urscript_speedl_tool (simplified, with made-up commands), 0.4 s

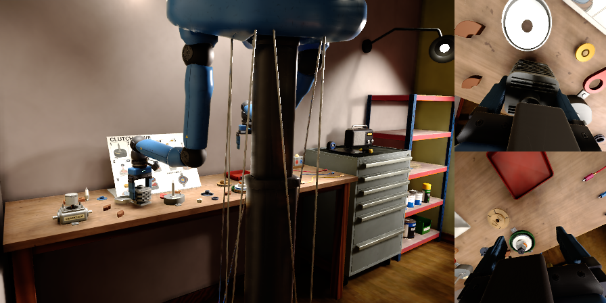R 116 250 1808, 0 100 0, 97 0 23, 94. L -381 409 1389, 0 100 0, 61 0 80, 77. Base. Camera 464, 0 15 99, 100 -1 0

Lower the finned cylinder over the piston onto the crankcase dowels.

right: speedl(in_tool([0.000, 0.000, 0.000, 0.00, 0.00, 0.00]), a=5)
right: rq_move(0)
left: speedl(in_tool([0.023, -0.106, -0.099, 0.00, 0.00, -0.47]), a=5)
left: rq_move(73)
set_base([0.000, 0.000, 0.000])
